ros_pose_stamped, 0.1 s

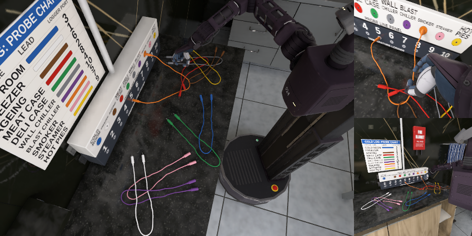R 505 -324 117, 16 40 -90, 86 -51 -8, 13, tips 14 22 90, 14 58 92, 5 36 62, -8 34 56, -18 33 50. Base. Camera 609 410 903, -5 -49 -87, -99 15 -3
pose: {position: {x: 0.5054, y: -0.3244, z: 0.1166}, orientation: {x: -0.852, y: -0.476, z: -0.170, w: 0.139}}
gripper: {position: 0.0127}
thumb: {thumb_x: 0.0143, thumb_y: 0.0216, thumb_z: 0.0902}
index: {index_x: 0.0143, index_y: 0.0576, index_z: 0.0916}
middle: {middle_x: 0.0054, middle_y: 0.0362, middle_z: 0.0622}
ring: {ring_x: -0.0081, ring_y: 0.0337, ring_z: 0.0557}
little: {little_x: -0.0177, little_y: 0.0326, little_z: 0.0499}
base: {forward: 0.0000, left: 0.0000, turn_left: 0.000}

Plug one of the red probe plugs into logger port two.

pose: {position: {x: 0.5060, y: -0.3216, z: 0.0951}, orientation: {x: -0.811, y: -0.543, z: -0.175, w: 0.130}}
thumb: {thumb_x: 0.0143, thumb_y: 0.0214, thumb_z: 0.0901}
index: {index_x: 0.0143, index_y: 0.0575, index_z: 0.0917}
middle: {middle_x: 0.0054, middle_y: 0.0368, middle_z: 0.0616}
ring: {ring_x: -0.0082, ring_y: 0.0337, ring_z: 0.0551}
little: {little_x: -0.0175, little_y: 0.0326, little_z: 0.0500}
